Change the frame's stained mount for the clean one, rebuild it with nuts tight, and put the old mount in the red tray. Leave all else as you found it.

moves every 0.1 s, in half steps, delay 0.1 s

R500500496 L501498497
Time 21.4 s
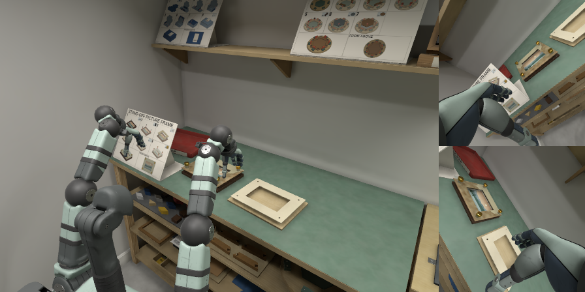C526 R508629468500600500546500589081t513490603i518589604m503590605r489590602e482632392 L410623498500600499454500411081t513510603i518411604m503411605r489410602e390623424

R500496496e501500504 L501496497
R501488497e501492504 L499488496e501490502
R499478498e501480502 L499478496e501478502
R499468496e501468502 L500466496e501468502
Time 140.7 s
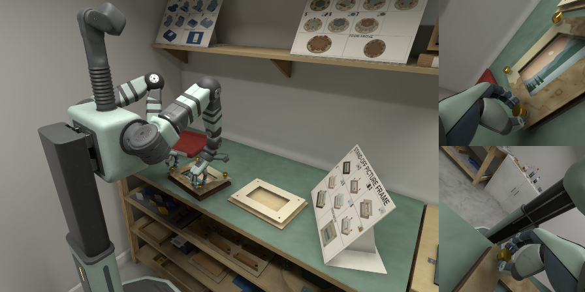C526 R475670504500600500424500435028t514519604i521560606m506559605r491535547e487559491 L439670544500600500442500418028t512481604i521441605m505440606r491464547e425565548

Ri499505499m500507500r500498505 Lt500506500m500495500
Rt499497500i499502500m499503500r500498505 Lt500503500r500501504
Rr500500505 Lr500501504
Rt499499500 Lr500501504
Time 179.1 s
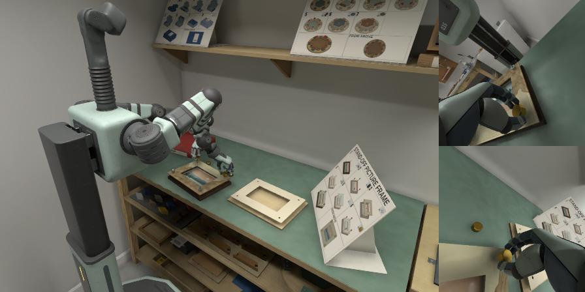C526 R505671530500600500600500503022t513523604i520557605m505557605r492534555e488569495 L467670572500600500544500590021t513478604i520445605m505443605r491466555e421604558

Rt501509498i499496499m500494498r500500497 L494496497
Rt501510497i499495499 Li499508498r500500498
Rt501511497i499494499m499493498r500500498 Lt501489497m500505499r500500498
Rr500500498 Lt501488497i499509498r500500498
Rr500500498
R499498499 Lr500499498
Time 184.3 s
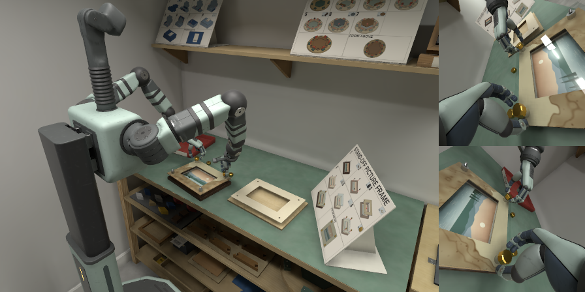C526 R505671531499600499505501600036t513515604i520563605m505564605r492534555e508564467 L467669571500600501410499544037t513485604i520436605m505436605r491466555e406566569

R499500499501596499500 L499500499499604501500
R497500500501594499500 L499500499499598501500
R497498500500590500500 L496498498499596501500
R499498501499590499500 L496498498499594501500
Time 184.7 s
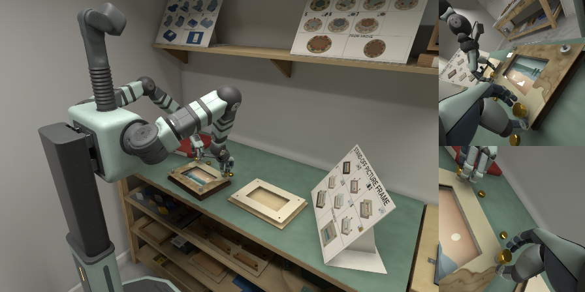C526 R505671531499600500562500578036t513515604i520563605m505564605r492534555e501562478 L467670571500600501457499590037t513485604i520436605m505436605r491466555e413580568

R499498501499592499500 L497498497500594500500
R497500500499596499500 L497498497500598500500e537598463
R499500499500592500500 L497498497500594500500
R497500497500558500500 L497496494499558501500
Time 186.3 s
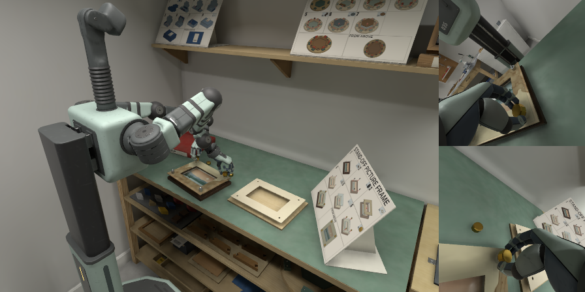C526 R505671531500600500600500504022t513522604i520557605m505556605r492534555e488570495 L467670571499600500544500590022t513478605i520444606m505443605r491466555e421602559

Rt502517495i499492498m499491497 Lt501487496i499506498m500506497r500500497
Lt501484495i499509497m500508496
Rt501516495i499492498r500500498 Lm500508497
Rm500492497r500500498 L495498494t501485495i498510497m500509497r500500498
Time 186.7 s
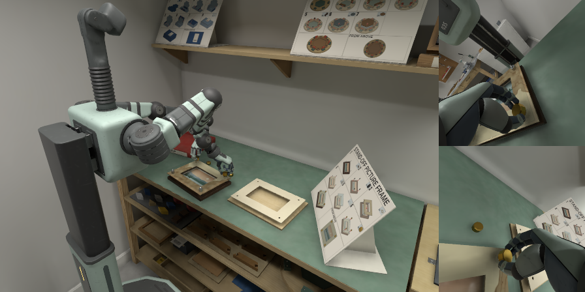C526 R505671531500600500600500504019t513523604i520556605m504554605r492534552e488570495 L467670572500600500544500590019t513476604i520444605m505444604r491466552e421602559

Rr500500498 Lr500500498
R499498496r500500498 Lt501484495r500500498
L493498495
R499498499500494500500r500501498 L495498494501494499500i499509498r500499498
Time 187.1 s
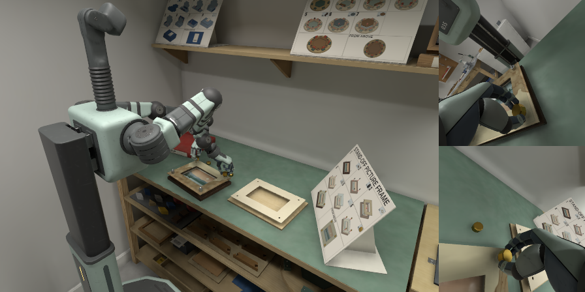C526 R505671531500600500600500505019t513524604i520556605m505554605r492534549e488570495 L467670571500600500543500590019t513477604i520445605m505445604r491466550e421601559

R499498499500458500500 L496498496501458499500
R499498499500422500500e544476451 L496498496501418499500
R499498499500408500500r500501499 L496498496500404500500t502483495r500499498
R499498499500408500500 L497498497499402499500
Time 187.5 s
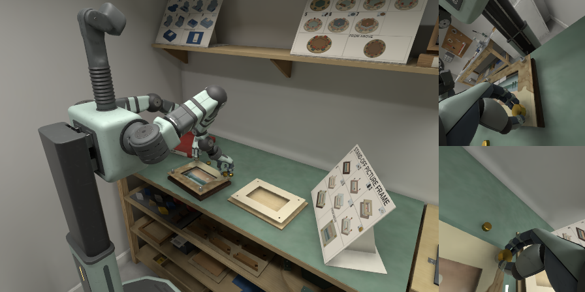C526 R504671531500600499587500549019t513524604i519556605m505555605r492535548e496565486 L467670571500600501496499600019t511477604i520446605m505445605r491465548e416589565

R499496499500410500500 L497500497499404499500
R497496500501410501500 L499500499501404499500
R497498500501406501500 L499500499501402499500
R497496500503402500500 L499500499501398499500t504482495i499507498r500499500e473442503
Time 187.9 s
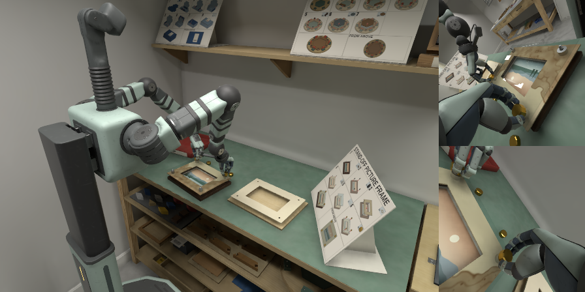C526 R505671530500600499529501596019t513524604i520556605m505555605r492536548e506563471 L467670571500600500424499565019t512477604i520446605m505445604r491464547e411571567

R496496501501398499500 L499500499501396499500
R496496501501398499500 L497500500501396499500
R496496501501400501500 L497500500500396497500
R496496501501400501500 L499500499501396499500
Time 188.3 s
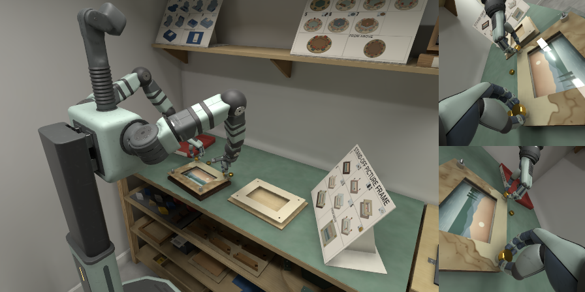C526 R505671531500600500465500594019t513524604i519556605m504555605r492536548e508566468 L467670571500600500400500502019t513476604i521445605m505445605r491464547e407561566

R494496500500402500500 L500500500501398499500
R494496500500404500500 L500500500501400499500
R494498500500404500500 L500500497501400499500
R496498498500402500500 L500498497501396499500
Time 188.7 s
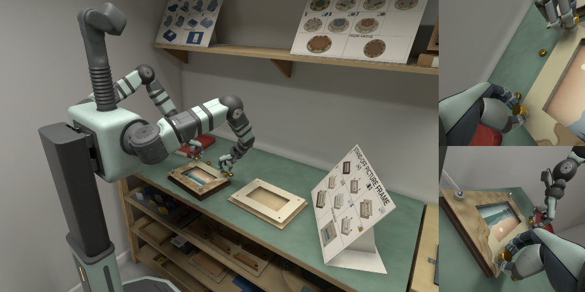C526 R505671531500600500411500546019t513523604i519556605m504554605r492536548e505573478 L467670571499600500426499433019t513476604i521445605m505445605r491464547e416559557

R494496497499402499500 L500498497501394499500
R494496497499402499500t499516495r500501499 L500498497501394499500
R494498497499402499500 L500498497501394499500e544568471
R494498497499402499500 L500498497501392499500t503483495m499507498
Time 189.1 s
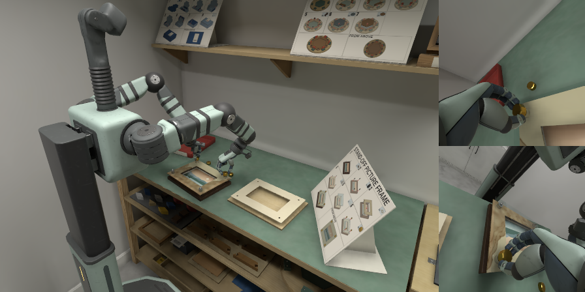C526 R505671531500600501404500474019t513523604i519556605m504555605r492536547e498584489 L467670571500600500494500400019t513476604i521445605m505445605r491464547e427569547

R496496498499424499500 L496498496500416500500
R494496497499464501500 L497498494500458500500
R494496497500492500500 Lt503485495m500506498
Lt503487496
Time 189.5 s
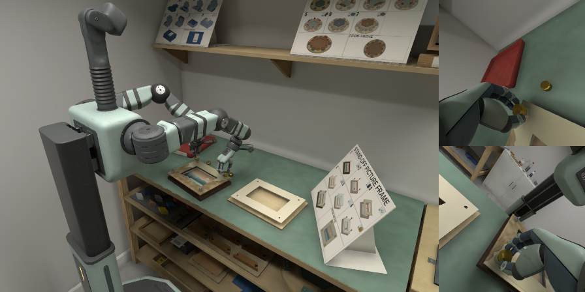C526 R505671531499600500418500442019t512524604i520556605m505554605r492537547e494589494 L467670571500600501532501405019t513476604i521444605m505445605r491464547e431576543

R494496497499500499500 Lt503488496i498507498m500506498
Lt502489497
hold
Rt500508498i500496499m500496498 Lt501494498i500504499m500503499
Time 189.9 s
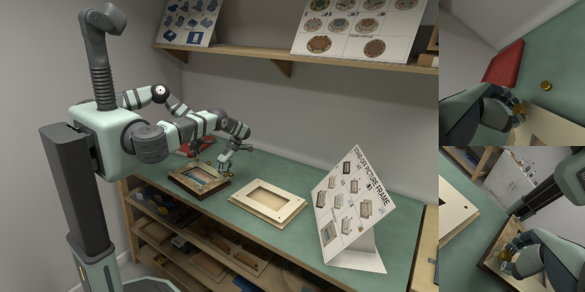C526 R505671531500600500418500442019t512524604i520556605m505554605r492537547e494589494 L467670571500600501532501405019t514476604i520444605m505444605r491464547e431576543

R496496498t499500500i500499500m500499500 Lt499500500i501500500m501500500
R497496500t500499500i500501500m500501500 Lt500501500m500499500
Rm500501500 Li500499500
R499498499500522500500t500499500i500501500m500501500 L497498500500522500500t500501500m499500500
R497498497500562500500i500501500m500501500 L499500501500564500500t500502500i499499500m500499500
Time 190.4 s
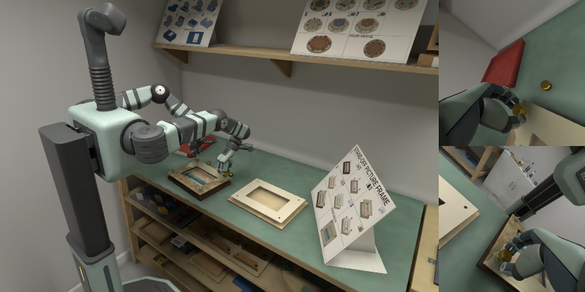C526 R505671531500600500417500444023t512522604i520558605m505556605r492537547e494589493 L467670570500600500530501405023t514477604i521441606m505442606r491464547e431575544

R497498497501590499500t500495500i499505500m500505500 L497498503500594500500t500505500i499496500m500495500
R497496497501598499500t500494500i500507500m500508500r500499504 L494498500500604500500t499507500i499495499m501493499r500501504
R496496498501598501500i500505500m500506500 L494498500500604500500m501495499r500502505
R496496498501596501500i500502500m501503500r500499504e535454443 L496498501499602501500i500498500r500502506
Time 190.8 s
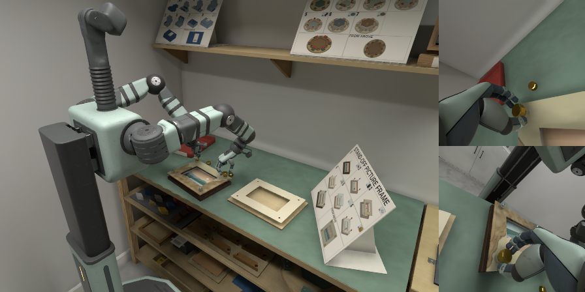C526 R505671531500600500400500506033t512517604i520563605m505562605r492536549e502578483 L467670570499600501463500407033t513482604i520438605m505437605r491464549e422564553

R497498500500594500500i500499500r500499504 L497500503499600501500r500501504
R497498500500592500500i500499500r500499504 L497500503497600500500r500501503
R499498499501594499500r500499504 L497498503497600500500
R499498499501596499500e516474453 L497498503499602499500
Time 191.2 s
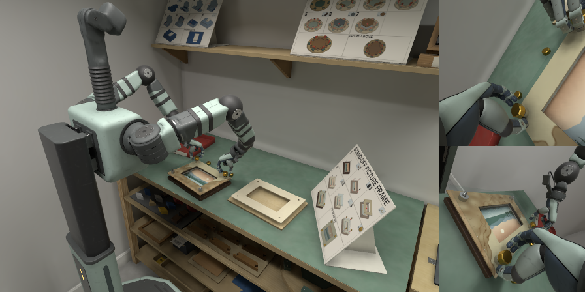C526 R505671531500600499428500570035t512516604i520563605m506564605r492534554e507568472 L467670570499600500410499457036t513485604i520436605m505436605r491466555e409560564

R499498499501598499500 L499498501499606499500
R499498499500598500500 L497498500500606500500
R500498500500598500500 L497498500499606501500
R500500500501598499500 L499500501499606501500
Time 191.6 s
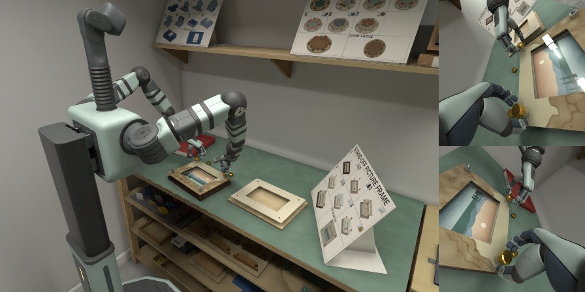C526 R504671531499600499494501600035t512515604i520563605m506564605r492534555e508564467 L467669570500600501405500533036t513485604i520436605m505436605r491467555e407566568

R500500500501598499500 L499500501499604501500
R499498501500594500500 L496500498499600501500
R497498500500592500500e459510573 L496498498499596501500
R497500500499590499500 L497498497500596500500
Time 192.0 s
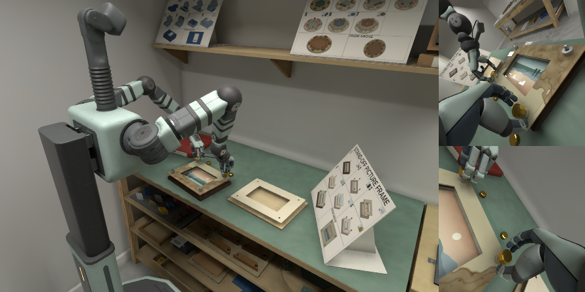C526 R505671531499600500560501580035t512515604i520563605m506564605r492534555e501563477 L467670571500600500455500589036t513485604i520436605m505436605r491467555e413579567

R499498499500590497500 L496498496500596500500
R499500499499596499500 L496498496500598503500e534598466
R499500499500596500500 L497498497500594503500
R497500497500564500500 L496496496499562501500
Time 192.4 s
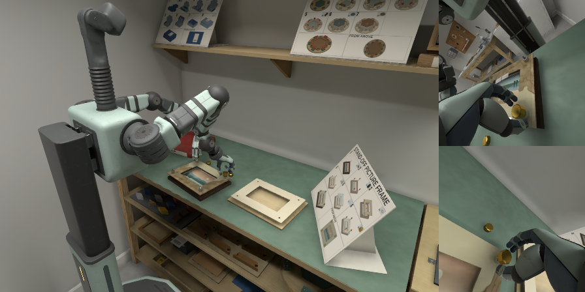C526 R505671531500600500597500523035t512515604i520563605m506564605r492534555e491569492 L467670571500600500527500596036t513485604i520436605m505436605r491467555e420598561

L496496493500524500500
R497498497
hold
hold
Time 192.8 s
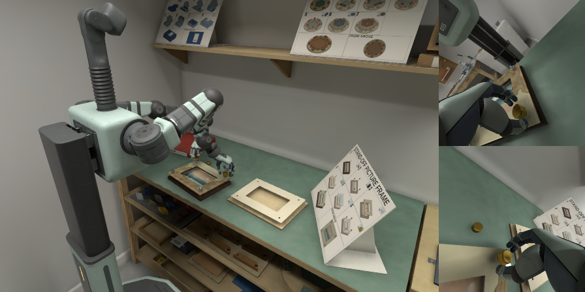C526 R505670530500600500600500504035t512515604i520563605m506564605r492534555e489570494 L467670571500600500545500590036t513485604i520436605m505436605r491467555e421600559

hold
L496498498
L496498498
hold
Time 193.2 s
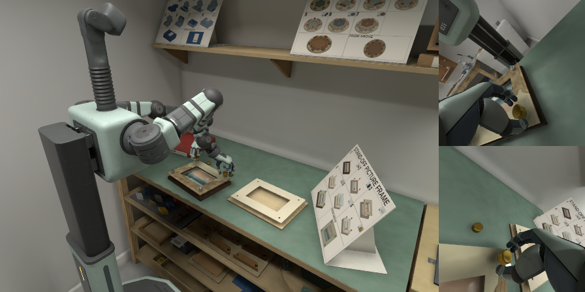C526 R505671531500600500600500505035t512515604i520563605m506564605r492534555e489570494 L467670571500600500544500590036t513485604i520436605m505436605r491467555e421601559

hold
Rt501501500i500499500m500498499 Lt500499500i500502500m500501500
Rt501504500i500496500m500495499 Lt500495500i500505500m500504500
R499500499i500496500m500495500 L497498497i500506500m500508500
Rt500504500i500496500m500496500 Li500506500m500504500
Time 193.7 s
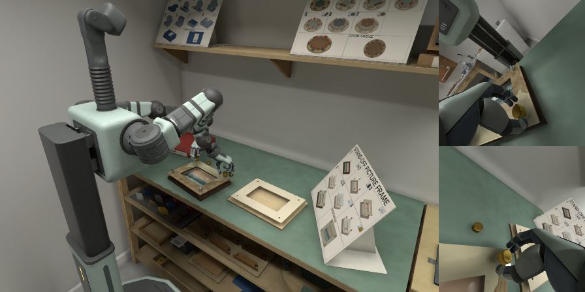C526 R505671531500600500600500505029t513518604i520560605m506560605r492534555e489570494 L467670572500600500544500590029t513481604i520440606m505440605r491467555e421601559

Rt500503500i500496500m500496500 Lt499496500i500505500m500504500
Rt500503500i500496500m500496500 Lm500504500
Rt500503500i500496500 Lt500496500i500501499
Rt500503500i500499500m500501500 Lt500497499i499503499m500501500
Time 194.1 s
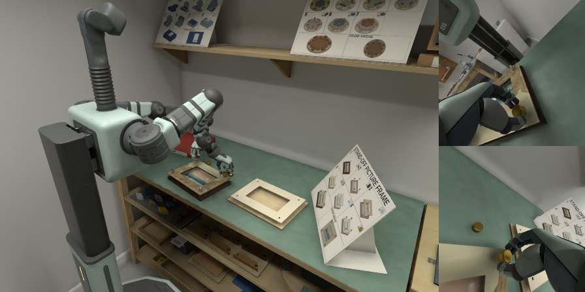C526 R505671531500600500600500505023t513521604i520556605m506556605r492534555e489570494 L467670571500600500544500590022t513478605i520444606m505444605r491467555e421601559

Rt500502500i500499500m500499500 Lt501492498i499506499m500502499r500499498
Rt500509498i499496499m500495498r500500498 Lt501488497i499508499m500505498r500500497
Rt501515496i499492498m499491497 Lt501488497i499507498
Rt502516495i499491497r500500497 Lt501488497i499508498m500506498r500500498
Rt502517495i499490497m499490497 Lr500500498
Rm500491497r500500498 Lr500500498
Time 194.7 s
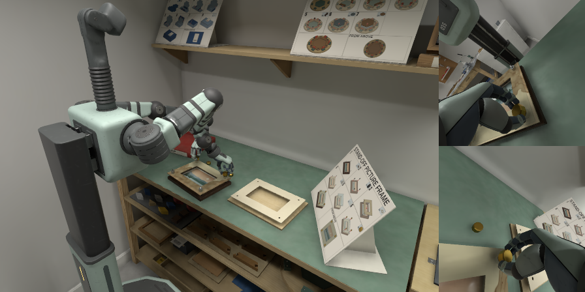C526 R505671531500600500600500505019t513524604i520555605m505555605r492534553e489570494 L467670571500600500544500590020t513477604i520445606m506444605r491466551e421601559

Rr500500498 L496498498r500500498
Rr500500498
Lt501487497i499509498m499506498r500499498
Rr500500498 Lt501486496i498510497m499507497
R497500500500496500500 L496498498500496500500t501484495m499508497r500499498
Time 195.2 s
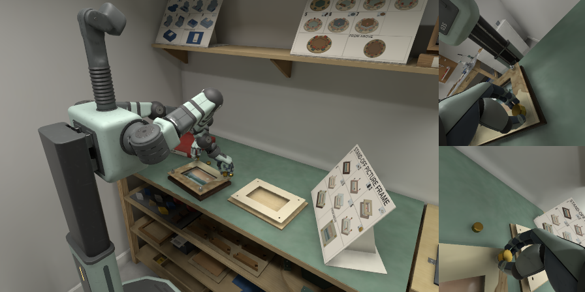C526 R505671531500600500600500505019t513523604i520555605m505555605r492534550e489570494 L467670572500600500544500590019t513476604i521445606m505444605r491466549e421601559

R497500500500464500500 L497500500500462500500t501485495m500508497r500499499
R497498500500426500500r500501498 L499500499501420499500r500499499
R497498500501408499500 L499498499501402499500t501486496r500499499
R497498500501406499500 L499498499500398500500
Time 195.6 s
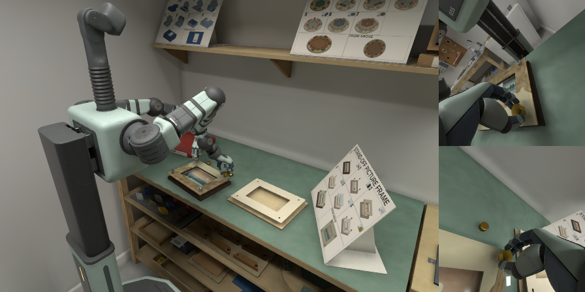C526 R504671531500600499592501540018t513524604i520555605m505555605r492535548e495565487 L467670571500600501508499600019t513476604i520445606m505444605r491464547e416590565

R499498501500410500500 L499500499500400500500
R499496501500410500500r499501499e553494419 L500500500501402499500t501484495i499511496
R499496501501408501500 L500500500501402499500
R497496503503404500500 L500500503501398499500
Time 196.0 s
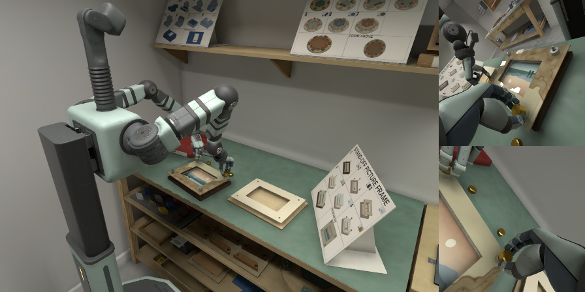C526 R505671530500600499547501588018t513524604i520555605m505555605r491536547e506563470 L467670571499600500439499579019t513477604i521446605m505445605r491464547e411572567

R497496503501402499500 L500500503501396499500e473450503
R496496501501400499500 L500500503501394499500
R494496503501400501500 L498500504501394499500
R496496501501402501500 L500500503501394499500t502482495i497509498
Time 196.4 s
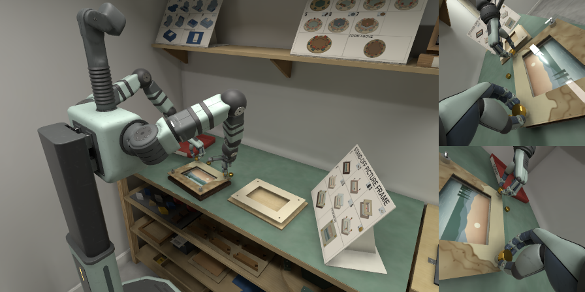C526 R505671531500600499467501595019t514523604i520554605m505554605r491536546e508566467 L467670571499600500400499504019t512477604i521447605m505445604r491464547e407562566

R496498501500402500500 L499498501503396497500
R496498501500402500500 L499498501503396497500
R494498500500402500500t499516495i499492498m500493497 L499500501501396499500
R494498500500402500500 L499500501501394499500t502484495i499508497m500505498
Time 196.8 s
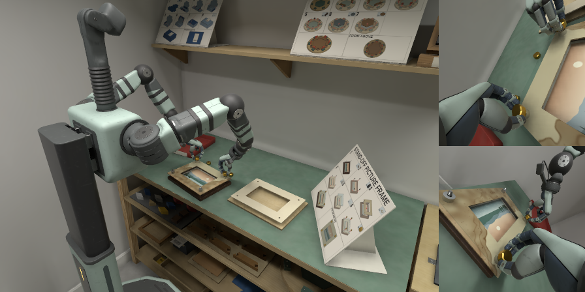C526 R505671531500600500417500556019t514523604i520555605m505554605r491536546e505573477 L467670571500600500420499441019t512478604i520447605m505446604r491464547e416560557

R494498500499404499500 L499498501501394499500t502486496i499507498m500504499
R494498500499404499500t499515495 L497498500501394499500t502487496i499506498
R494498500499404499500i498493498 L497498497501394499500i499505499e550560457
R496498498499404499500t499514496m500494498 L497498497501394499500
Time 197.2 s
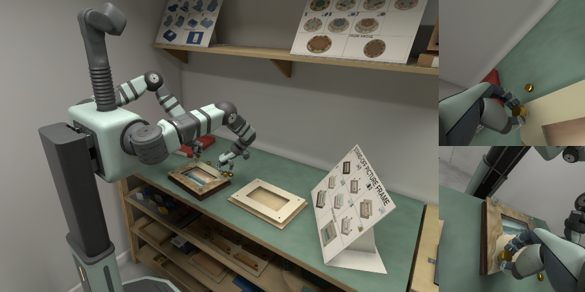C526 R505671531500600500403500478019t513523604i520555605m505554605r491536546e499583488 L468670571500600500494500400019t511478604i520447605m505445605r491464547e427569547

R494496500499428499500 L496498496500420500500
R494496500500468500500 L496498496500462500500
Lt504488497i499506498
hold
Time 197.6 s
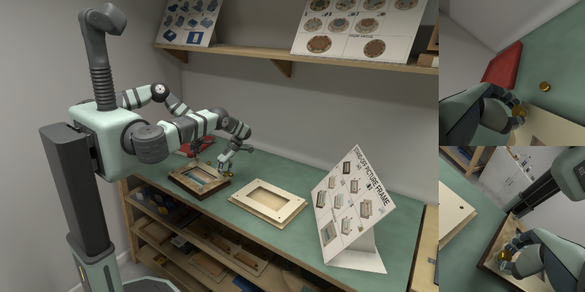C526 R505671531500600500415500447019t513523604i519555605m505555605r491536546e495587493 L467670571500600501530501405019t511477604i520446606m505444605r491464547e431575543

R494496497499500499500 Lt503490498
R496498498t499507498i500496499m500497499 Lt501495499i499503499m500503499
R497496500t500501500i500501500m500501500 Lt499500500i500501500m500501500
R497496500t500499500 L494498497t499501500i500499500m500499500
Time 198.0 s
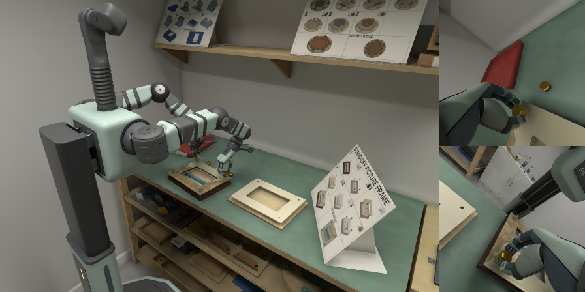C526 R505671531500600500415500447020t513523604i520555605m505555605r491536546e494588493 L467670571500600501530501405020t512477604i520445606m505444605r491464547e431575543

R497498500500502500500m500501500
R497498497500526500500t500499500i499500500 L496498498500526500500t500501500m500499500
R497498497500564500500t500498500i500501500m500501500 L497500500500568500500t500502500i499499500m500499500
R496496498500588500500t500495500i500505500m500506500r500500501 L496500501499596501500t500505500i499495500m500495500r500500501
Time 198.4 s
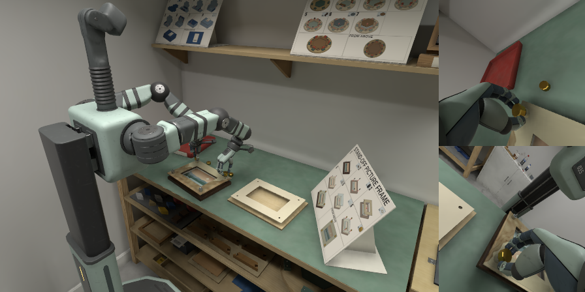C526 R505671531500600500409500460023t513521604i519558606m505557606r491536546e497585490 L467670571500600500515500401023t512479604i521443606m505442606r491464547e429571545

R496496498500596500500t500494500i500507499m500508499r500499504 L496498501499604501500t500507500i499491499m500493499r500501504e451454553
R496498498500598500500i500505499m500506499r500499505 L496498501500604500500t501505500i500494499m500495499r500501504
R497498500500596500500i500502500m500502500r500499504e532454440 L497498503500604500500m500498500r500501504
R497498500503594500500r501499504 L497498503500602500500r500501504
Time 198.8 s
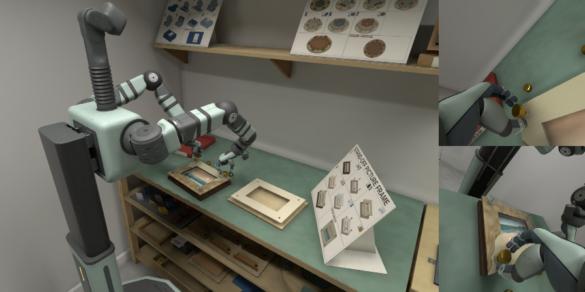C526 R505671531500600499405500530035t513516604i520564605m505564605r491535551e505574479 L467670571499600500442500418036t512484604i520436605m505436605r491465550e417561557

R499498499503592500500r501499504 L497498503500600500500r500501504
R499498499500592500500t499500500 L497498503497600500500r500501503
R497498500500594500500 L497498503497604500500
R497498500501596499500 L497500503497604500500i500501500r500500501
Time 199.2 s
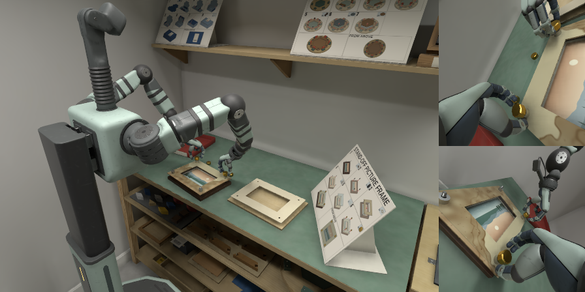C526 R505671531500600499447500585036t513515604i520564605m505564605r492534555e508567468 L467669571499600500402499479037t512485604i520436605m505436605r491466555e407561566

R500498500501596499500 L499500501499604501500
R501498499500596500500 L499498501500606500500
R500498497500596500500 L497500500500606500500
R499500499500594500500 L497500500499602501500
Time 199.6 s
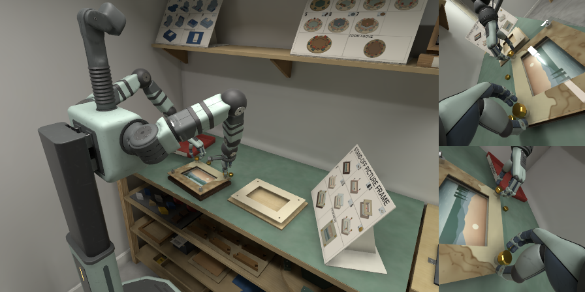C526 R505671531499600499516501599036t512515604i520564605m505564605r492534555e507563468 L467669571500600501416500555036t512485604i520437605m505436605r491466555e408569568

R499500501501592499500e468500560 L497498497499598501500
R497500500499590499500 L496498498499596501500
R497498500499590499500 L497500497499596501500
R499498501500594500500 L497500497500598500500e531600477
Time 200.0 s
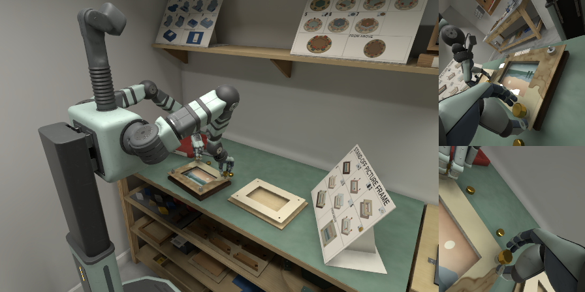C526 R505670531499600500580501560036t512515604i520564605m505564605r492534555e499564482 L467670571500600500485500599036t512485604i520437605m505436605r491466555e415586567

R497500500500596500500 L496498498501598501500
R497500497499586499500 L496494496500588503500
R497498497499550499500 L496496493499550501500
L496496493500516500500
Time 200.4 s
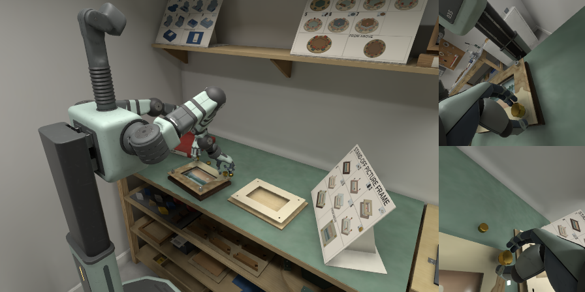C526 R505670531500600500599500510036t512515604i520564605m505564605r492534555e490569494 L467670572500600500541500591036t512485604i520437605m505436605r491466555e421601559

hold
hold
Rt500502500i500497500m500497500 Lt500498500i500502500m500503500
R499500499t500505500i500495500m500495500 Lt500495500i500504500m500505500
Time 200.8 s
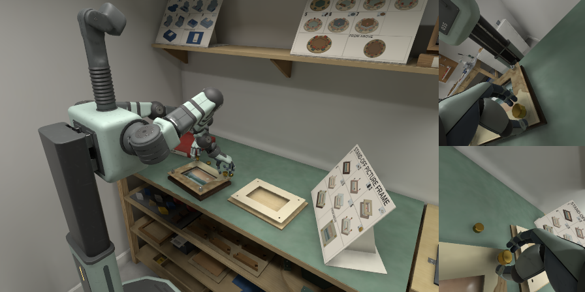C526 R505670531500600500600500508036t512515604i520564605m505564605r492534555e489569494 L467670572500600500544500590036t512485604i520437605m505436605r491466555e421601559

Ri500495500m500495500 Li500504500m500505500
R497500497t500504500i500495500m500495500 Lt500496500i500504500m500505500
Rt500504500i500495500m500495500 Lt500496500i500504500m500505500
Rt500504500 Li500504500m500504500
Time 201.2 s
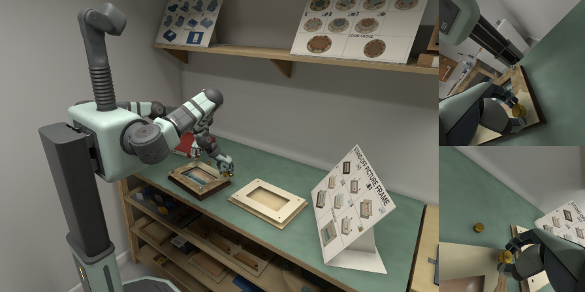C526 R504671531500600500600500508025t512520604i520558605m505558606r492534555e489570494 L467670572500600500543500590026t513480604i520442605m505442605r491466555e421601559

Rt500501500i500499500m500499500 Lt500496500i500504500m500500499
Rt501505499i500497499m500497498 Lt500498500i500501500m500502499
Rt501510497i499494498m500494497r500500498 Lt501493498i499503499m500505498r500500498
Rt501512496i499493498m500493497 Lt501491497i499504498m500507498
Rr500500497 Lt501493498i499504499m500505499r500500497
Rt501512497i499492498m499492498 L494498497t500492498i499505499m500507498
